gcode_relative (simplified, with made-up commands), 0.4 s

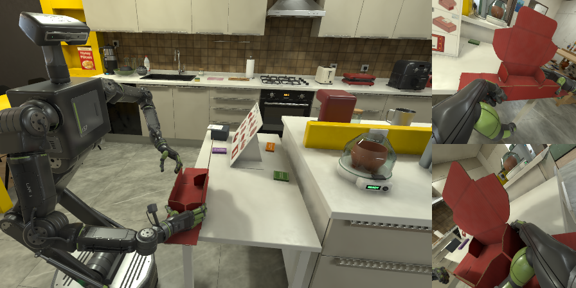R 476 -96 779, -9 97 -21, 99 10 3, 96, tips 15 -27 114, 21 122 113, 4 121 117, -12 121 112, -25 116 93. L 349 142 792, 2 -80 -60, -100 -3 1, 50, tips 15 -15 124, 21 -79 126, 4 -79 126, -13 -80 122, -27 -82 109. Base. Camera 630 -802 1394, -5 90 -43, 100 7 2

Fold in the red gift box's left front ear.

T1 G91 G1 X-0.4 Y0.7 Z0.3
T2 G91 G1 X42.7 Y-27.0 Z-0.6 A-4.5 B-0.1 C-0.2 S47.0
T2 M100 (thumb) 0.0 -2.7 0.0
T2 M100 (index) -0.1 3.4 -0.1
T2 M100 (middle) 0.0 2.8 0.0
T2 M100 (ring) 0.0 1.8 0.1
T2 M100 (little) 0.0 2.1 0.0
